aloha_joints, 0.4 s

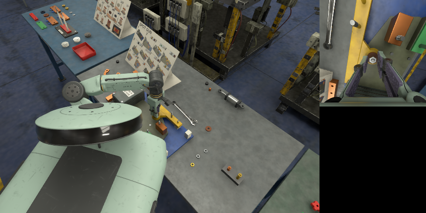R joints -64 111 71 129 -118 -90 -141, 565 -37 86, 0 0 -100, -96 29 0, 25. Torso joints 613. Base. Camera -91 -245 1005, 59 17 -79, 28 -96 0
[-1.123, 1.944, 1.246, 2.245, -2.055, -1.577, -2.460, 0.21, 0.613, 0.000, 0.000, 0.000]

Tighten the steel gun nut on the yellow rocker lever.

[-1.123, 1.945, 1.246, 2.245, -2.055, -1.577, -2.463, 0.06, 0.613, 0.000, 0.000, 0.000]
